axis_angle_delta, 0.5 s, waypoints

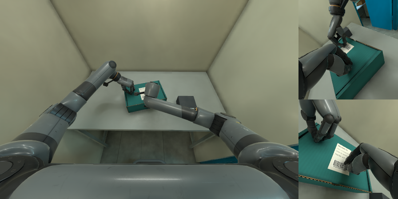R 582 6 103, 7 0 -100, 100 4 7, 0, tips 16 40 123, 24 52 124, 6 50 124, -13 42 60. L 597 143 104, -7 -10 -99, 4 99 -10, 0, tips 17 -41 121, 24 -53 125, 6 -49 123, -13 -41 61. Base. Head 0 54. Camera 122 0 679, 58 0 -81, 0 -100 0

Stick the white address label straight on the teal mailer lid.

right position: -4.4 -0.9 -0.2; rotation: -0.87 0.41 -0.27 0.1; thumb: 0.3 1.7 -0.6; index: -0.1 -1.0 -0.4; middle: 0.0 -0.6 -0.3; ring: 0.0 0.1 -0.2
left position: 0.0 0.0 -0.1; rotation: 0.31 0.95 -0.01 0.1; thumb: 0.0 -0.2 0.0; index: 0.0 0.3 -0.1; middle: 0.0 -0.2 0.2; ring: 0.0 0.0 0.0
base: 0.0 0.0 0.0
